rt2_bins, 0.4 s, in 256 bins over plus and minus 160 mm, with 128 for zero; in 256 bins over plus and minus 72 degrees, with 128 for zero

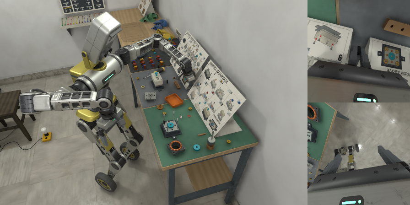R 380 -309 293, 0 0 -100, 0 -100 0, 110. L 443 458 53, 18 19 -97, -71 70 0, 10. Base. Camera 890 -758 1055, -40 63 -67, 86 50 -5

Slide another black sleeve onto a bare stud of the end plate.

0 128 128 128 128 128 128 0 131 101 190 128 128 129 254 128 128 128
